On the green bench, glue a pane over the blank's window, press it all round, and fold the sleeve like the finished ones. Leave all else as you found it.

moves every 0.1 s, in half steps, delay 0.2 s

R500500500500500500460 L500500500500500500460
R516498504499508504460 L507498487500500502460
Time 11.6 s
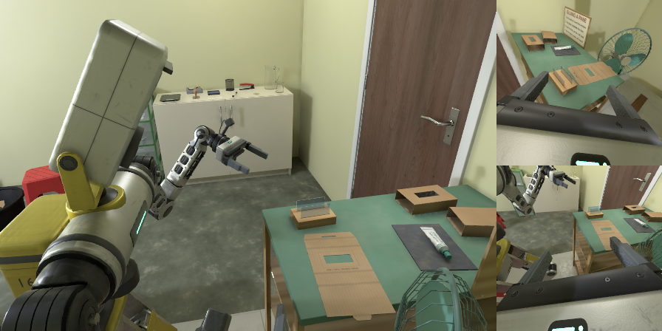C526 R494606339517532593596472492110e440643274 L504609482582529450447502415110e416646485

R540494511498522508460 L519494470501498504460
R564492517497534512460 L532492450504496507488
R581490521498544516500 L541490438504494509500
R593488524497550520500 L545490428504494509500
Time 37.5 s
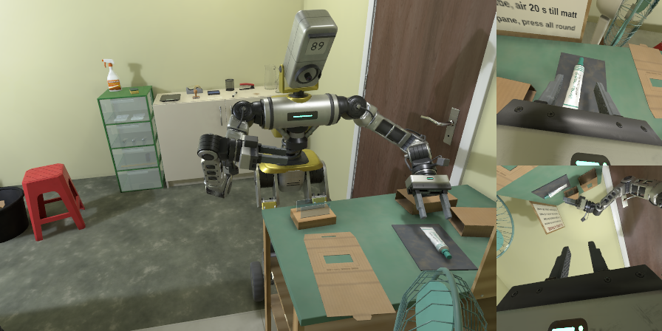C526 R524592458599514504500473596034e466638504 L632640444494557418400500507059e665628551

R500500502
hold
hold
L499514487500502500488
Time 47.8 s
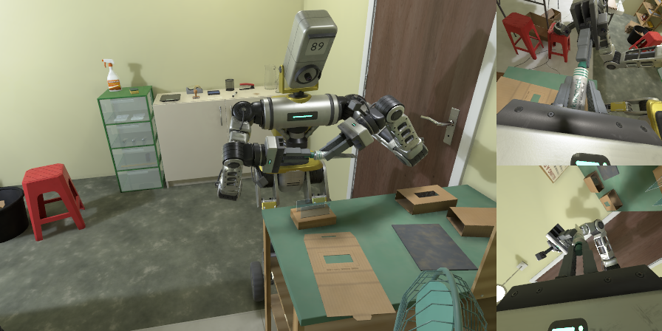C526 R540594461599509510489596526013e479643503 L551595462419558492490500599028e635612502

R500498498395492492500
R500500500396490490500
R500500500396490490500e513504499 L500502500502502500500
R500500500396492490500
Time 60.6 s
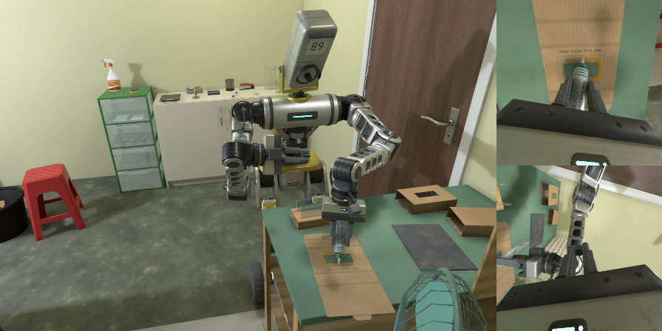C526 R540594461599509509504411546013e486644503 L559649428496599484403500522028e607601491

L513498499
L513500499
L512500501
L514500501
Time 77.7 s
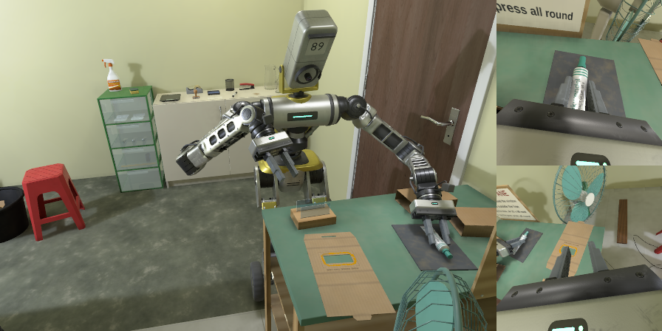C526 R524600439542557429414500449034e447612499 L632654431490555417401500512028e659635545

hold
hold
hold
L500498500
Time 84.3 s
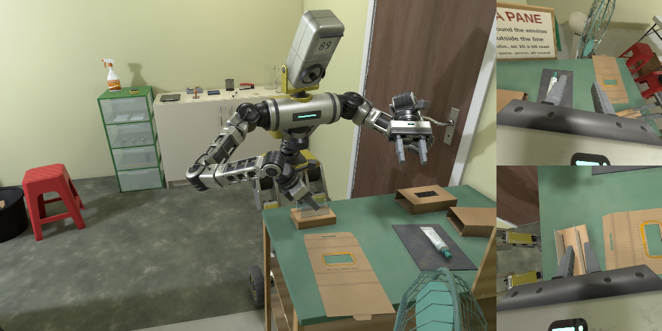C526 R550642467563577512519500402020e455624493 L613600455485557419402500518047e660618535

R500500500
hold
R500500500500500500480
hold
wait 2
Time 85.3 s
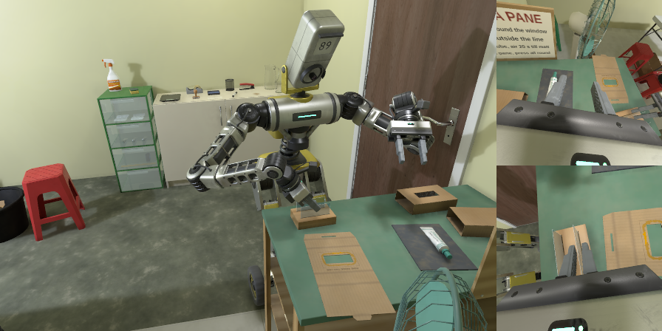C526 R550643467563577512519500402000e455625493 L613600455485557419402500518047e660618535

hold
hold
R500492500
R500482500
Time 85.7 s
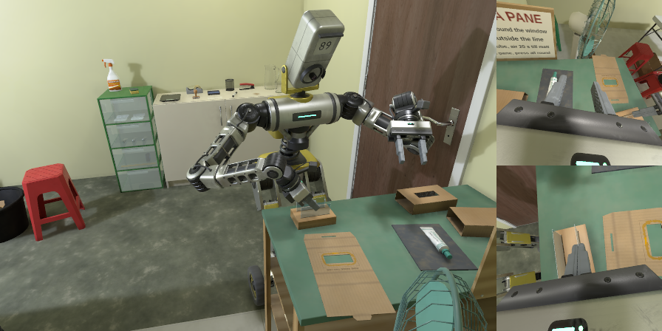C526 R550643467563577512519500402000e455625493 L613600455485557419402500518047e660618535

R500472500
R500464500
R500456500
R500454500
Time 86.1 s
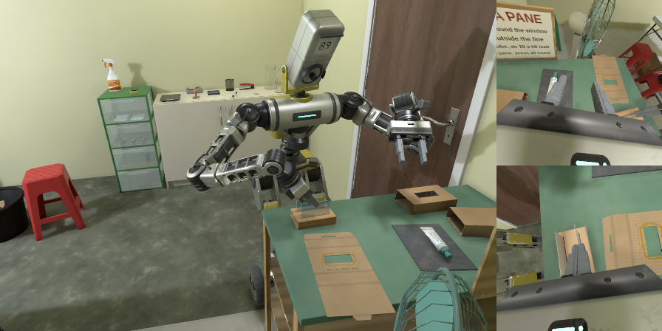C526 R550639467563577512519500402000e456623492 L613600455485557419402500518047e660618535

R500458500
R500466500
R500476500
R500486498
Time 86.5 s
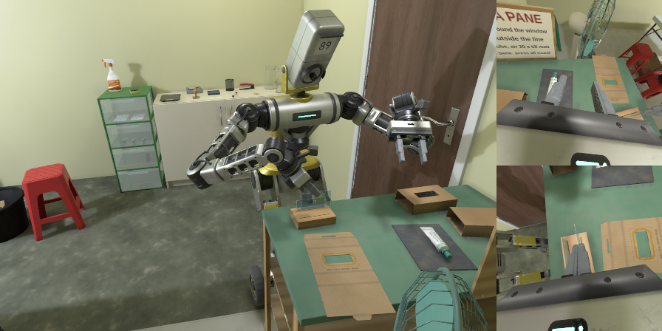C526 R550630467563577512519500402000e457620489 L613600455485557419402500518047e660618535

R500494498
hold
hold
hold
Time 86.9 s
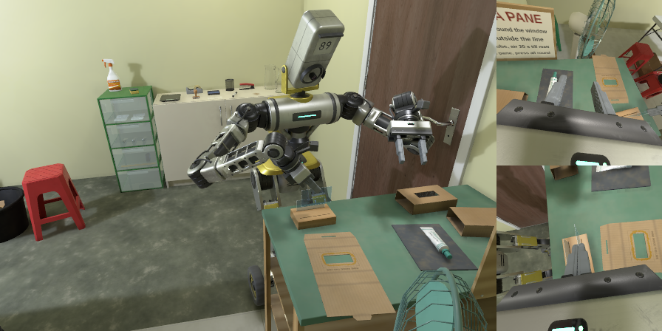C526 R550627467563577512519500402000e458619488 L613600455485557419402500518047e660618535

hold
R506508475484504498500 L489514485500512498460
R510514447468506497500 L477528468502526499500
R516520424454508496500 L467542455505538497500
R519522410446508496500 L462548450505544497500
R519524400440510494500 L457552445503550497500
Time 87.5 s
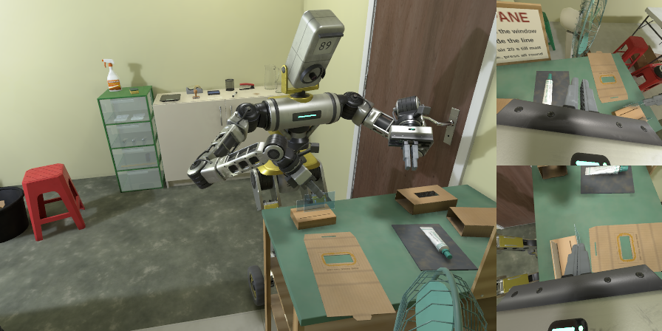C526 R552629460565576498516484403000e458619488 L610604450476559423405500530005e659619534

R520522396438510494500 L454556440503552497500
R518524406440510494500 L454558440505554495500
R515528417448510494500 L456558441505554495500
R512536439460506495500 L460554443503552495500
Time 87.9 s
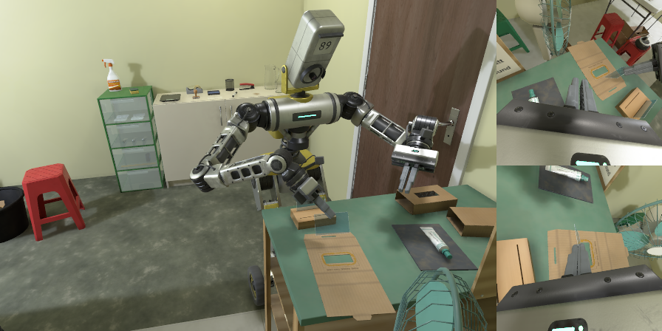C526 R556634439566564462508444418000e459623490 L601616438451562439422501563005e653621528

R507540459472504498500 L463550448503548495500
R503540478 L469542458503540497500
R502536492494502499500 L477534468502530499500
R500526500 L488522479500518498500
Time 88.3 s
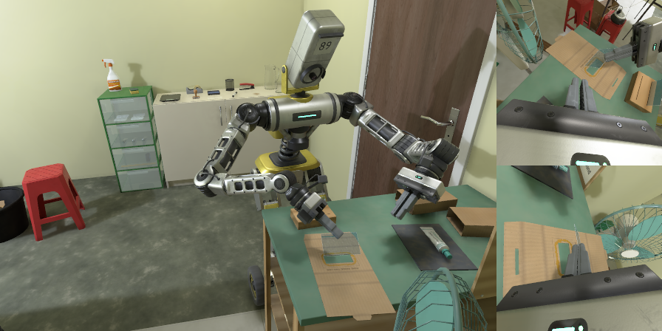C526 R559642427566550444503424435000e461630493 L592627426435566463451500587005e641616515

R500514500 L494512488500510498500
R500506500 L499506496
hold
L500500500
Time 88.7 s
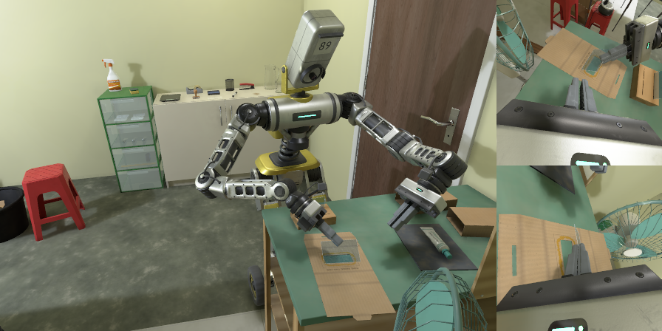C526 R559647426566549443502423436000e462633495 L590631422431567472463500593005e631610508

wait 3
R500502500
R500506500
R500510502
R498510501
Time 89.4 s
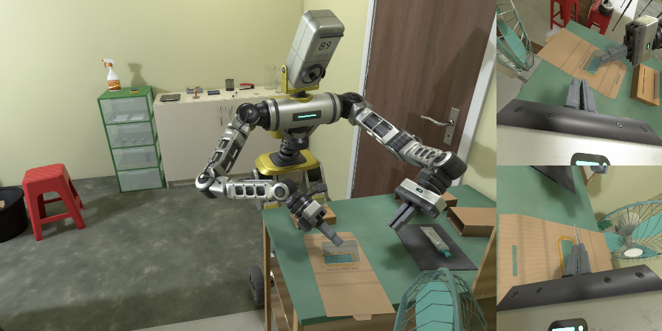C526 R559647427566549443502423436000e462633495 L590631422431567472462500593005e631610508

R498510501
R498508501
R500506502
hold
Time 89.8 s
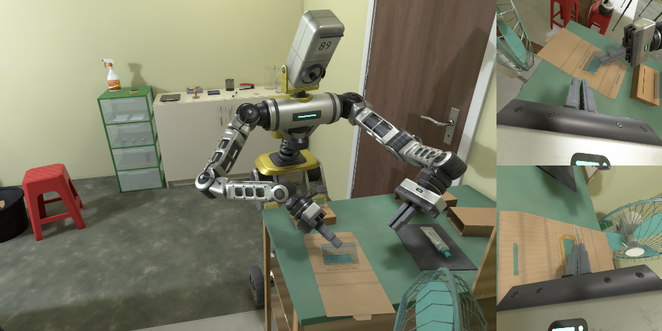C526 R558649427566549443502423436000e462634496 L590631422431567472462500593005e631610508

R500500500502500500500
hold
hold
R500500500500500500540
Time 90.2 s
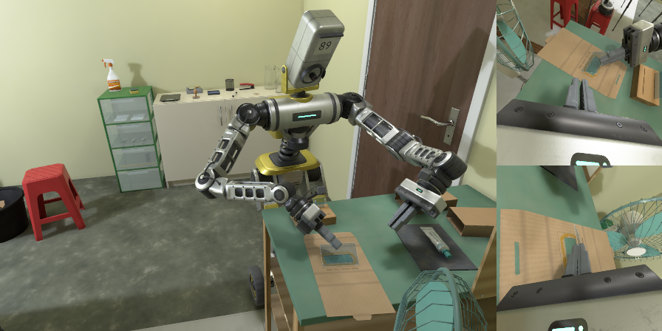C526 R558650427566550443502424436000e461634496 L590631422431567472462500593005e631610508

R500500500500500500540
R500500500500500500540
R500500500500500500519
hold
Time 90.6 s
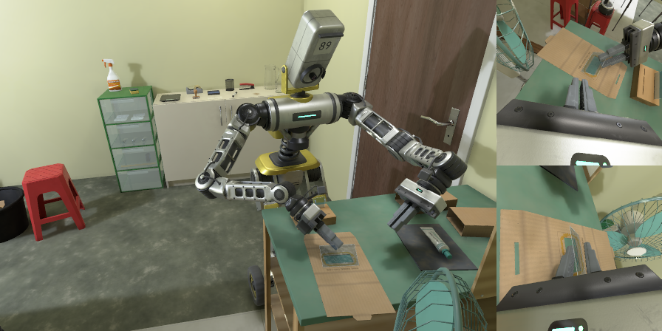C526 R558649427566550444502424435035e462634496 L590631422431567472462500593005e631610508

hold
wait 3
R501500504
R500500508
R499500514
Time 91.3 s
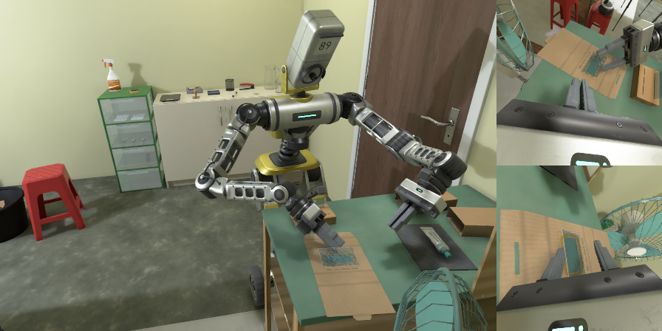C526 R558649427566550444502424435054e462634496 L590631422431567472462500593005e631610508

R499498520
R501490531
R499484539
R497474538500502500500
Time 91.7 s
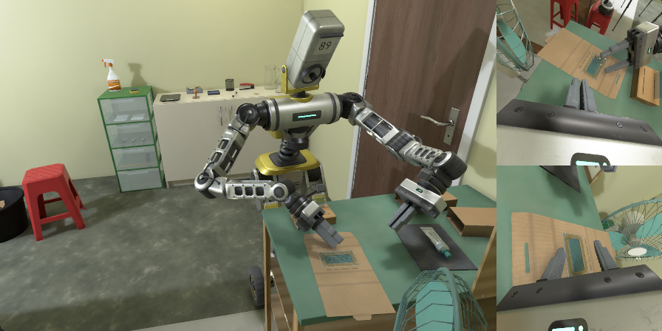C526 R558649431566550444502424435054e461634497 L590631422431567472462500593005e631610508

R499466533502506500500
R497464520511514498500
R495470505517522496500 L499502504500502500500
R492486490524532493500 L492506517500506498500
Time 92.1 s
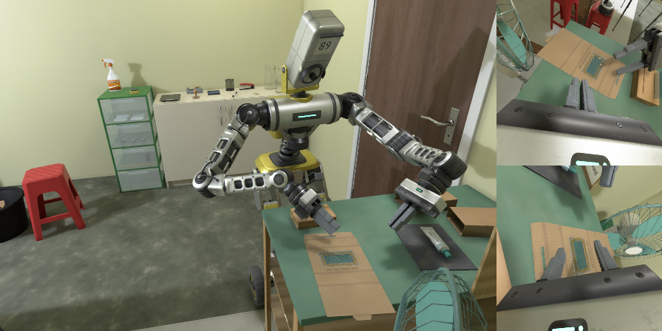C526 R558643438564551442500425434054e459635498 L590631422431567472462500593005e631610508

R490498479531542491500 L483512531502508499500
R489508475537548490500 L472518551504512499500
R487512475537550490500 L464524568506518499500
R487514475537550490500 L456528582509522498500e511546525
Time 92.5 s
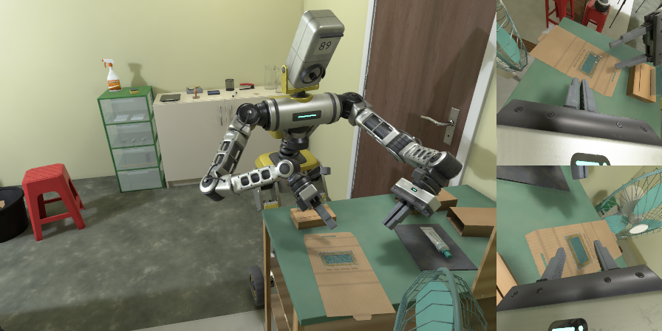C526 R556640436551560438477440423054e465636496 L587633427430568476466499594005e632612509

R487514475537552492500 L452530592509524498500
R489514477539550492500 L450532593509524498500
R488514479539550491500e538476470 L453530590511524498500
R488514479537550490500e521456462 L460526575508520500500
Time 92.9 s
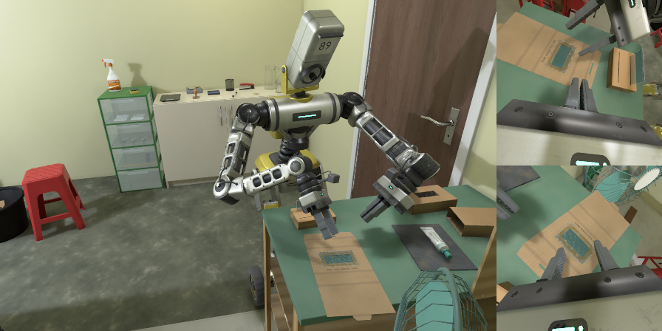C526 R553644430532574441445465425054e477638491 L577639445429570491482494598005e635622515

R488514479537552490500e513446460 L468520558506516499500
R488512479537552490500e517448463 L479512538504510499500
R488512479537550490500e525458471 L489506522502506499500
R492512482537550490500e528462476 L496504509502504500500
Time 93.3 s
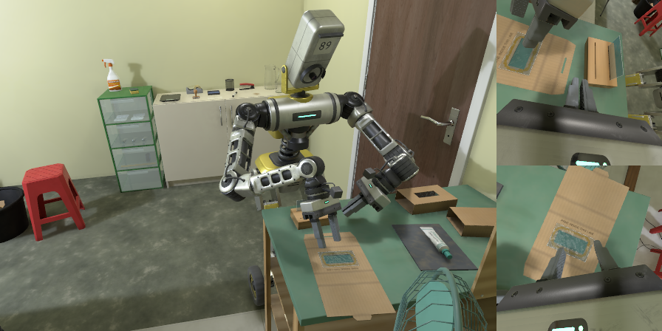C526 R551647426518588455417489445054e484630484 L569644460429570504495489599005e636628519

R494510482535548492500e533468481
R493508484530542493500 L500500500
R496506489524532493500
R497506493515520495500
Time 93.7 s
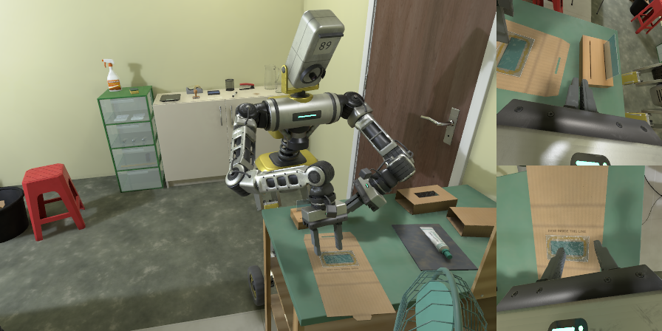C526 R549649421511596475403505477054e490622479 L568645462429570506497488599005e636629520

R499502496509512498500
hold
hold
hold
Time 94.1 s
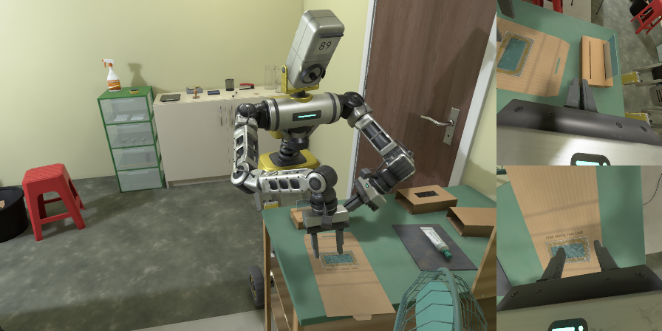C526 R549650420511598485401510492054e495619477 L568644462429570506497488599005e636629520

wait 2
R500500500500500500460 L500508500
R500502500500500500460 L500516500
R500512498500500500460 L500520500500498500500
R500524498500500500482 L500520500
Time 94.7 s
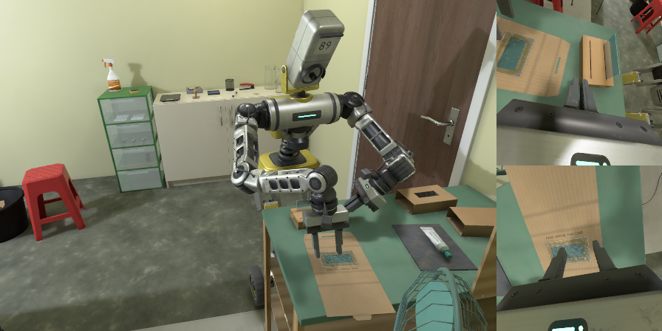C526 R549650420511598484401510492018e495619477 L568646462429570506497488599005e636630520

R500528500 L500520500
R500530500 L500518500
R500536500 L500512500
R500538500
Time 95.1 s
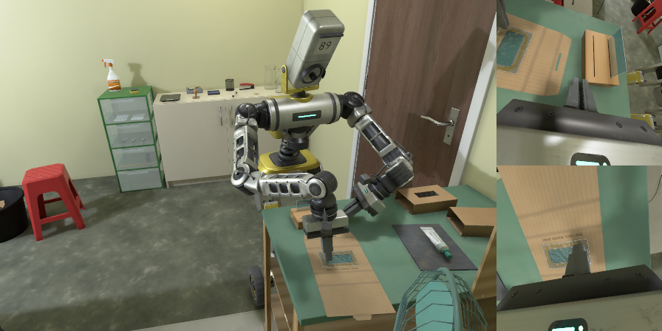C526 R549655420511598484401510492000e494621478 L568650462429570506496488599005e636631521

R500510500
R500494502
R499488514
R500492527
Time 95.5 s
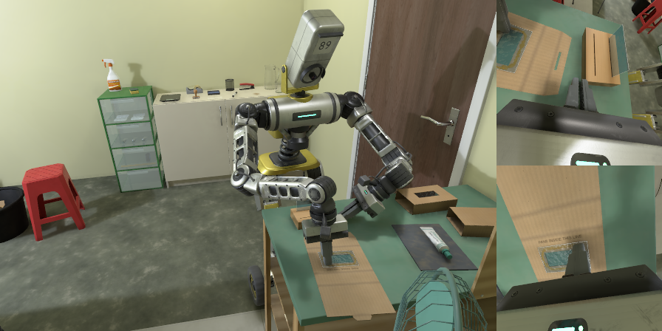C526 R549657420511598484401509492000e494622478 L568651462429570506496488599005e636632522

R499516522
R500532508
R500510500500500500500
R501494502
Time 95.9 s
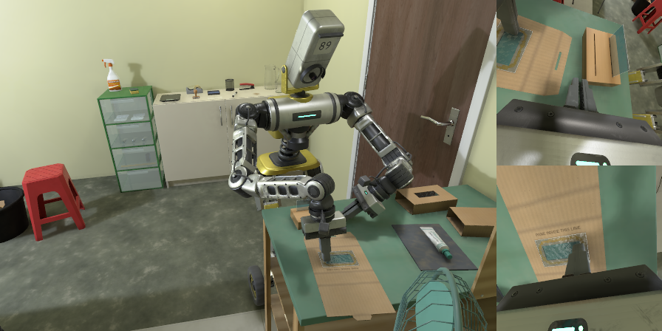C526 R549658424511598484401510492000e492624480 L568651462429570506496488599005e636632522

R503488513
R505492522
R504516517
R503532505
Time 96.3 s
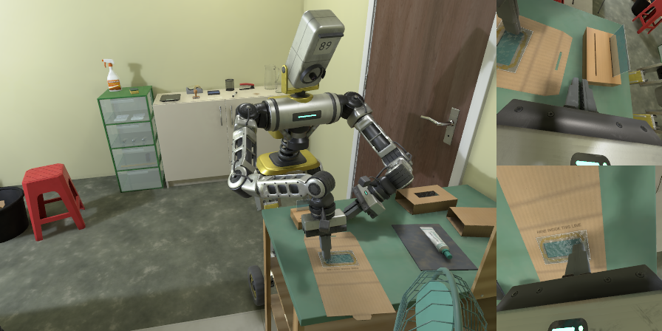C526 R549656426511598484401510492000e492624479 L568651462429570506496488599005e636632522

R500510500
R502494500
R512488503
R521492505
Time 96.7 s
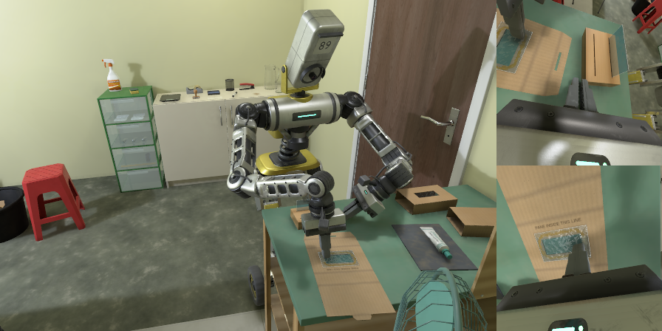C526 R549657427511598484401509492000e491625480 L568651462429570506496488599005e636632522

R516516504
R506532501e506518510
R500510500
R502494500
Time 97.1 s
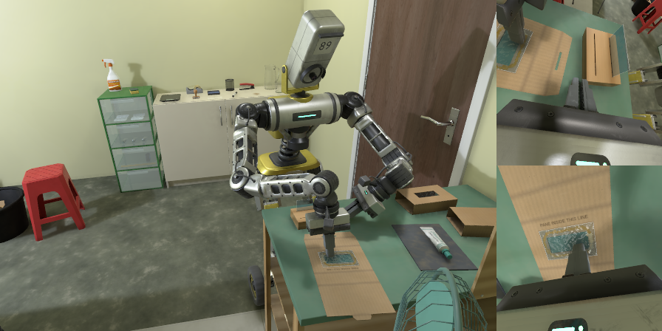C526 R552658428511598484401510492000e493625480 L568651462429570506496488599005e636632522

R514488501
R525492500
R518516500
R506532499
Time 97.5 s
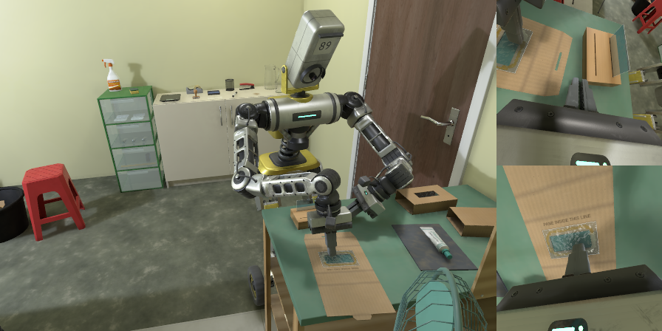C526 R554656428511598484401510492000e495625480 L568651462429570506496488599005e636632522

R500510500
R502494500
R514488501
R525492500
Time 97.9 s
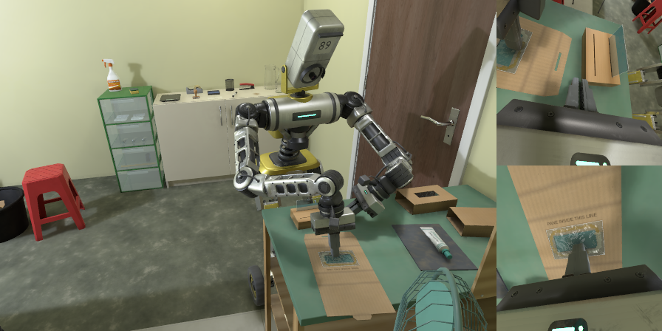C526 R556658428511598484401510492000e496625480 L568651462429570506496488599005e636632522

R518516500
R506532499
R500510500
R502494500
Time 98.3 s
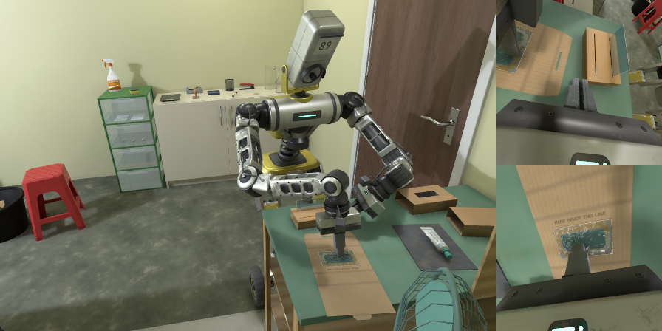C526 R560658428511598484401510492000e499624480 L568651462429570506496488599005e636632522

R514488501
R524492501
R518516500
R506532499
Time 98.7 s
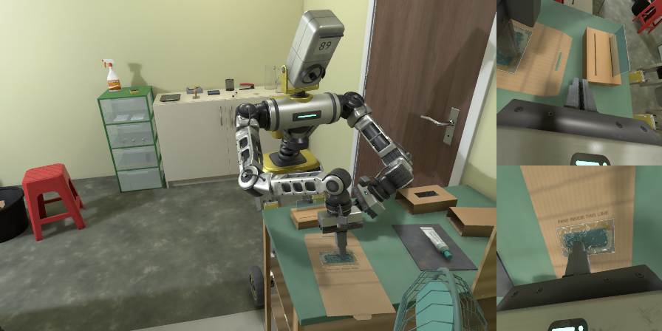C526 R562656428511598484401510492000e502623479 L568651462429570506496488599005e636632522

R500510500
R502494500
R514488501
R524492501
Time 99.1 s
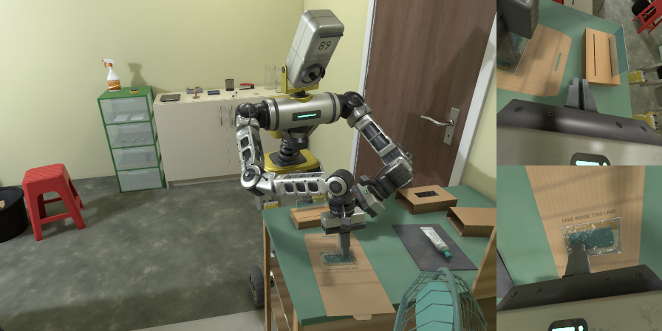C526 R563658428511598484401510492000e502623479 L568651462429570506496488599005e636632522

R518516500
R506532499
R500510500e503510505
R502494500
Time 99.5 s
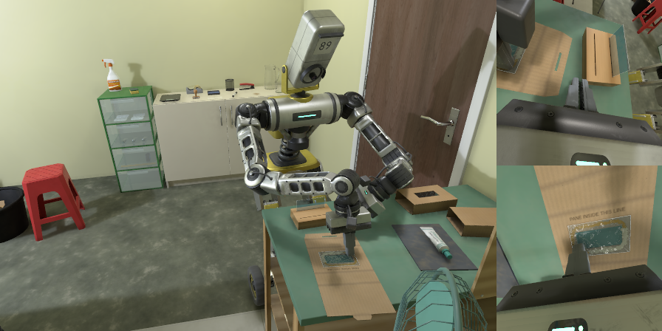C526 R567658428511598484401510492000e505622479 L568651462429570506496488599005e636632522

R509488498
R515492495
R513516497
R506536499
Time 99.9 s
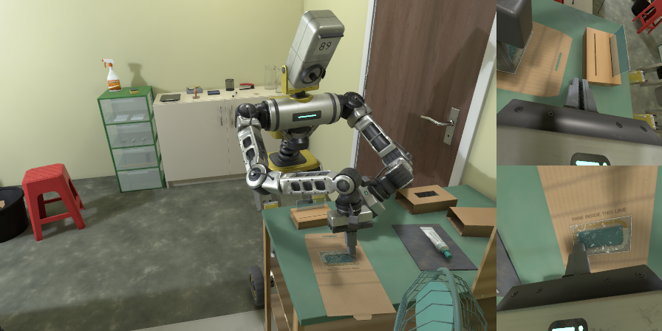C526 R568656428511598484401510492000e507622479 L568651462429570506496488599005e636632522

R500530500
hold
hold
hold
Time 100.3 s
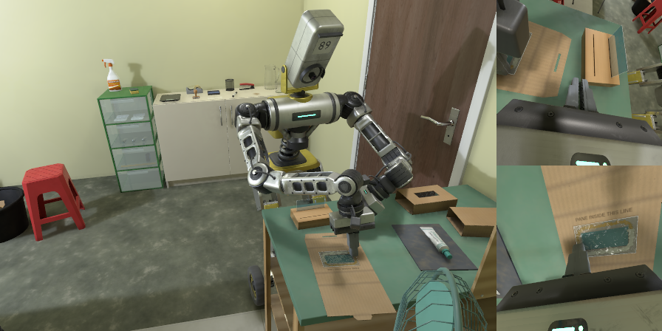C526 R569658428511598483401510492000e508622480 L568650462429570506496488599005e636632522

hold
hold
hold
L501502494
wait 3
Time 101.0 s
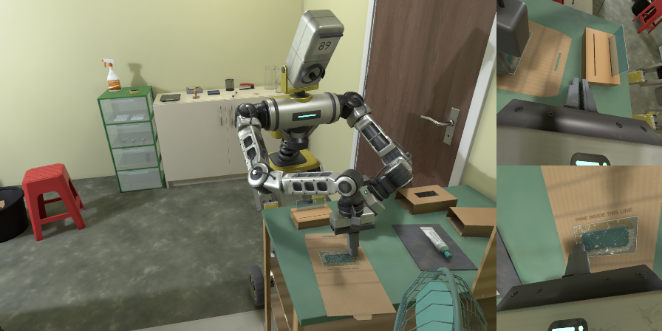C526 R569658428511598483401510492000e508622479 L568651462429570506496488599005e636632521

R500510500
R500494498
R509490490
R514492483
R511516486
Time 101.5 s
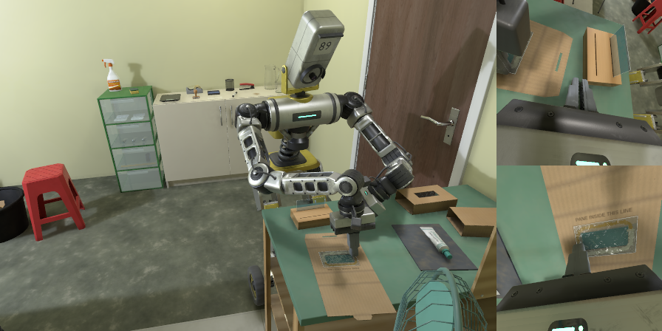C526 R569657427511598484401509492000e508621479 L568651461429570506496488599005e636632521

R505532495
R500510500
R499492498
R499488485
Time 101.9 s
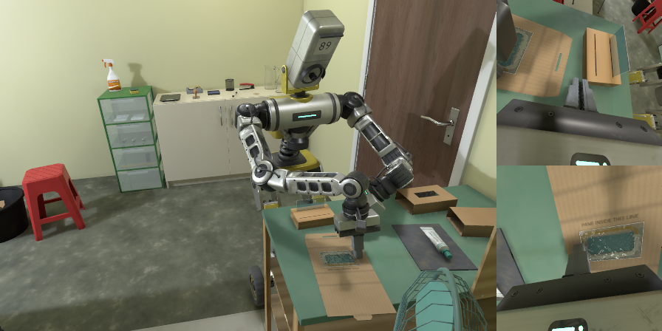C526 R572658425511598484401510492000e511619479 L568650461429570506496488599005e636632521

R500492473
R501516480
R500532492
R499510498
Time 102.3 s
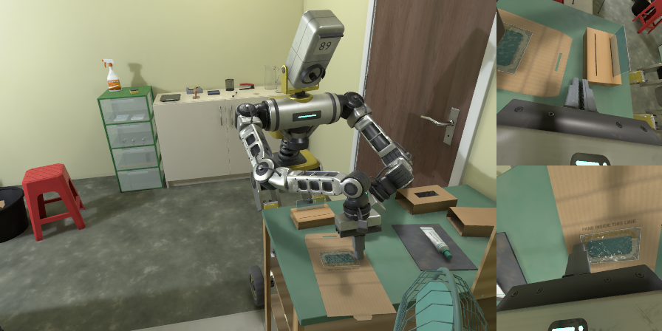C526 R572656422511598484401510492000e513616478 L568651461429570506496488599005e636632521

R497492497
R493488486
R490492479
R493516484
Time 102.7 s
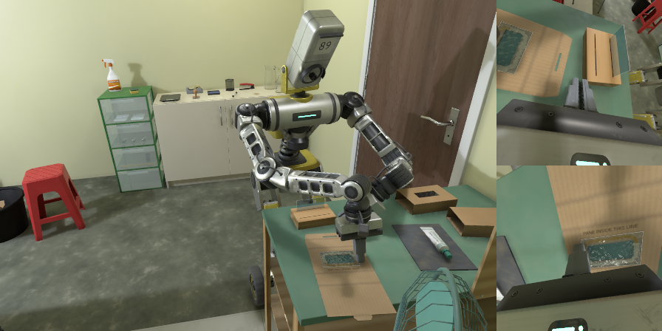C526 R572657421511598484401509492000e514616478 L568651461429570506496488599005e636632521

R497532493
R500510500
R498492500
R490488498
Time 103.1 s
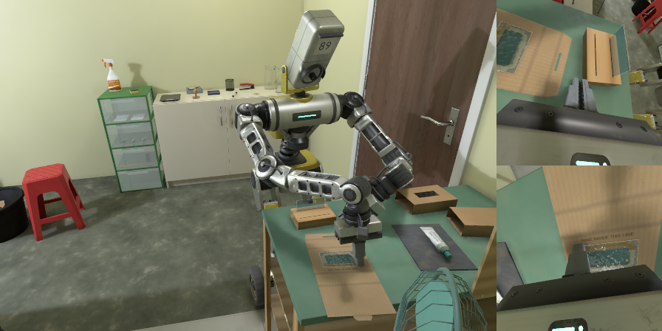C526 R570658418511598484401510492000e514614478 L568650461429570506496488599005e636632521

R483492494
R487516495
R497534497
R500510500
